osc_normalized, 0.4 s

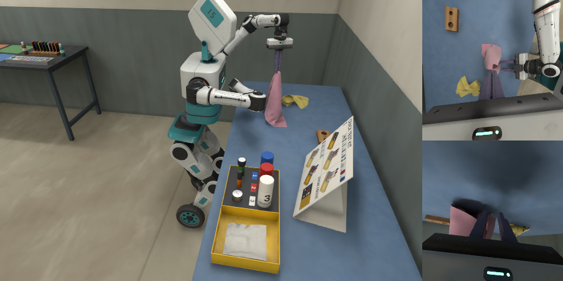R 398 64 38, 70 22 -68, -30 95 0, 33. L 443 56 302, 2 -7 -100, -94 -33 0, 2. Base. Camera 414 -1517 888, -18 80 -57, 98 21 -1

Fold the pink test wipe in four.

[0.044, 0.015, -0.015, 0.000, 0.000, 0.000, 0.49, 0.000, 0.000, 0.000, 0.000, 0.000, 0.000, 0.94, 0.000, 0.000, 0.000]
